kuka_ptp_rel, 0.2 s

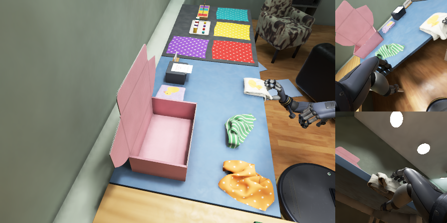R joints -7 -1 26 74 158 -65 -152, 492 -332 788, 100 2 -1, 1 0 100, 86, tips 15 -4 124, 21 97 125, 4 97 126, -12 98 121, -27 95 107. L joints 86 21 -93 132 49 -99 103, 390 3 931, -1 0 -100, -99 11 1, 42, tips 15 -18 125, 21 -76 125, 4 -75 125, -13 -76 121, -28 -78 109. Torso joints 655. Base. Camera 852 650 1588, 14 -66 -73, -98 -20 -1

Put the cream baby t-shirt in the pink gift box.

R: PTP_REL {A1 0.70, A2 0.09, A3 0.00, A4 -0.61, A5 -0.19, A6 0.07, A7 -0.05}
R: GRIP(85.5)
L: GRIP(42.2)
